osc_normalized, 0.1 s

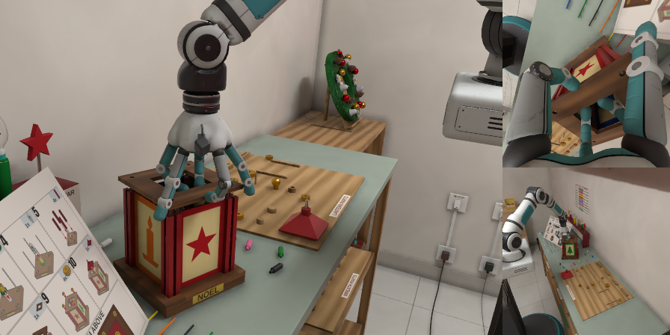R 525 418 194, -1 1 -100, 92 -39 -2, 39, tips 0 -29 132, 100 -32 140, 16 21 132, -16 21 132, -90 -29 145. Base. Camera 155 1086 526, 36 -87 -34, -91 -40 6

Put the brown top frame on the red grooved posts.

[0.001, 0.001, -0.008, 0.000, 0.000, 0.000, 0.70, 0.000, 0.000, 0.000, 0.000, 0.000, 0.000, 0.000, 0.000, 0.000, 0.000, 0.000, 0.000, 0.000, 0.000, 0.000, 0.000, 0.000, 0.000]
